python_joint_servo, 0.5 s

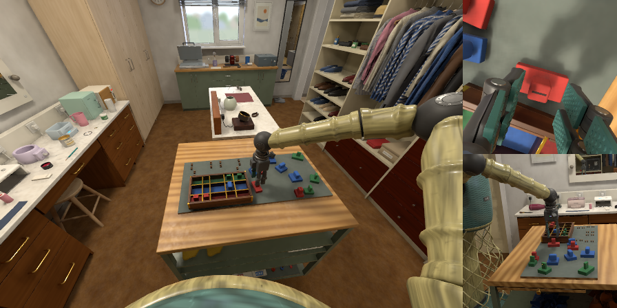R joints 110 30 54 106 101 61 -43, 713 -80 92, 0 0 -100, -94 -34 0, 42. Torso joints 721. Base. Camera 135 7 720, 77 7 -63, 9 -100 0
arm.servo_j([1.921, 0.523, 0.939, 1.842, 1.769, 1.069, -0.747])
arm.gripper.move(0.042)
torso.move(0.721)
base.move(0.000, 0.000, 0.000)

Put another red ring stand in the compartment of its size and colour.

arm.servo_j([1.905, 0.515, 0.927, 1.836, 1.750, 1.058, -0.747])
arm.gripper.move(0.036)
